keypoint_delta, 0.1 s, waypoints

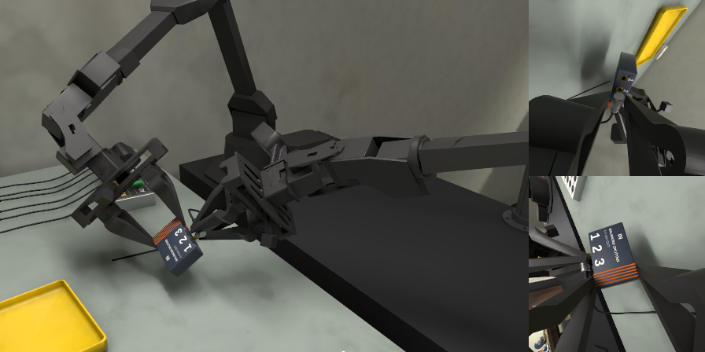R -133 335 578, 68 71 -19, -73 63 -24, 45. L -83 323 561, -87 49 9, -48 -77 -42, 18. Camera 1257, 0 40 91, 100 0 0

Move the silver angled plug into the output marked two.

R500501502492504494507492499 L499500500499498494503505498
